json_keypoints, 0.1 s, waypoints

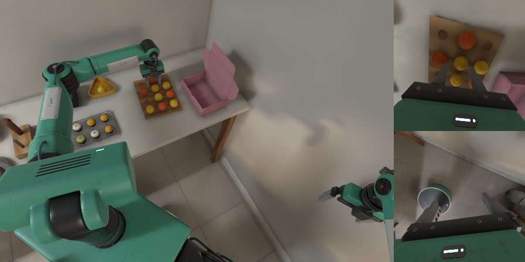R 448 -530 1122, 0 0 -100, 0 -100 0, 110. L 695 372 914, 0 0 -100, 81 -58 0, 51. Base. Camera 79 -161 1785, 48 19 -86, 50 -86 9
{"right": {"points": [448.6, -530.4, 1242.3, 448.3, -465.2, 1122.4, 448.3, -595.2, 1122.2]}, "left": {"points": [694.9, 372.6, 1034.4, 724.1, 351.3, 914.6, 666.0, 392.7, 914.3]}, "base": [0.0, 0.0, 0.000]}

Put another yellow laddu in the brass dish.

{"right": {"points": [447.8, -529.3, 1243.0, 447.7, -464.2, 1123.1, 447.7, -594.2, 1123.0]}, "left": {"points": [696.1, 369.0, 1034.1, 727.0, 348.0, 914.6, 669.2, 389.7, 913.6]}, "base": [0.1, -0.3, -0.001]}
